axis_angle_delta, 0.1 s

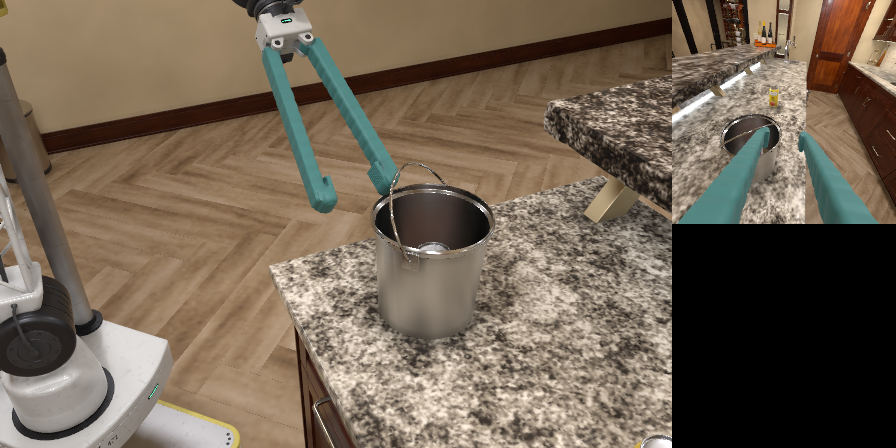R 670 167 239, 63 -52 -58, -64 -77 0, 77. Camera 960 -567 726, -33 75 -58, 92 38 -3

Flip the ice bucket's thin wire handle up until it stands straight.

position: 1.6 -0.1 1.7; rotation: -0.35 -0.91 0.22 0.5
